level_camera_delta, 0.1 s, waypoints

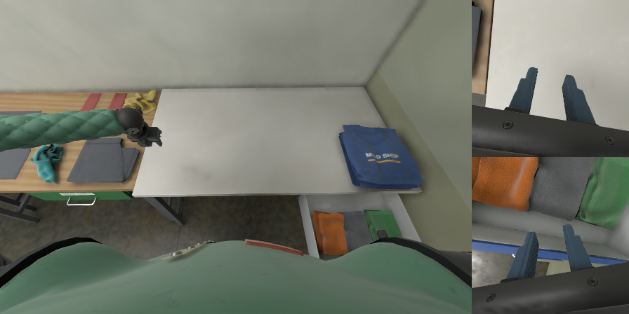R 528 799 67, 20 94 27, 83 -31 46, 32. L -352 671 484, 0 97 26, 100 0 0, 33. Base. Head 0 58. Camera 1674, 0 85 53, 100 0 0

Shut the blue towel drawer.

R515499436514472477504 L499500500500500500500 B500500500 E504499
